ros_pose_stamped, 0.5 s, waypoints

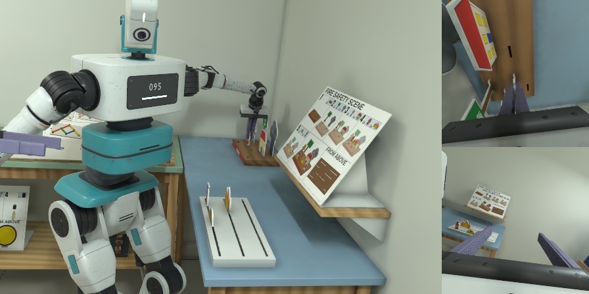R 276 -421 344, 70 71 -7, 71 -68 21, 128. L -53 846 76, -22 21 -95, -69 -73 0, 5. Base. Camera 1070 -884 639, -57 77 -29, 78 62 9
right_pose: {position: {x: 0.2760, y: -0.4210, z: 0.3442}, orientation: {x: -0.641, y: -0.352, z: -0.653, w: 0.195}}
right_gripper: {position: 0.1280}
left_pose: {position: {x: -0.0528, y: 0.8461, z: 0.0763}, orientation: {x: -0.918, y: 0.365, z: 0.143, w: 0.056}}
left_gripper: {position: 0.0045}
base: {forward: 0.0000, left: 0.0000, turn_left: 0.000}

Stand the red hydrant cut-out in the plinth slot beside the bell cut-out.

right_pose: {position: {x: 0.2760, y: -0.4211, z: 0.3441}, orientation: {x: -0.641, y: -0.351, z: -0.654, w: 0.194}}
left_pose: {position: {x: -0.0525, y: 0.8461, z: 0.0699}, orientation: {x: -0.918, y: 0.365, z: 0.144, w: 0.056}}
left_gripper: {position: 0.0225}
